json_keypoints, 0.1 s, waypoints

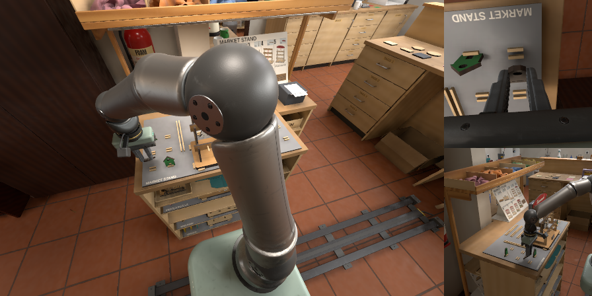R 421 292 81, 5 0 -100, -1 100 0, 20. Base. Camera 7 129 550, 62 -18 -76, -28 -96 0
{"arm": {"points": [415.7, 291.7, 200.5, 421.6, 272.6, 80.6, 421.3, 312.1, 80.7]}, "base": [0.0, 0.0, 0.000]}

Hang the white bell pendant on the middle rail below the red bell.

{"arm": {"points": [437.7, 291.7, 204.1, 416.8, 282.1, 85.9, 416.7, 302.1, 86.0]}, "base": [0.0, 0.1, 0.000]}
